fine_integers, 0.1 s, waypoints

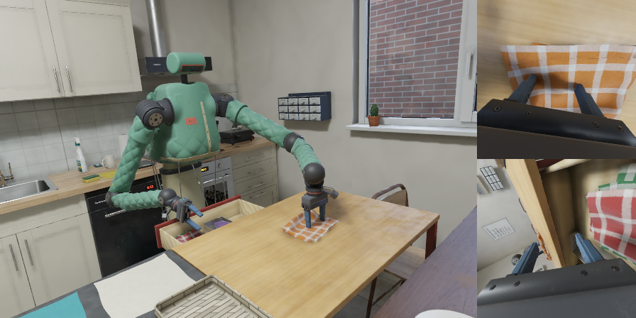R 552 -290 147, 88 24 -41, -42 0 -91, 73. L 935 40 146, 0 1 -100, -4 -100 -1, 76. Base. Camera 1664 -899 707, -77 60 -23, 63 78 -8
55158,-29003,14656,-15782,13463,-7539,7288,93505,3969,14597,-31354,663,-8,7606,0,0,0

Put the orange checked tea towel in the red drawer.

55163,-28905,14707,-15861,13526,-7515,7288,92687,726,14604,-31294,2992,-19,7603,47,0,1
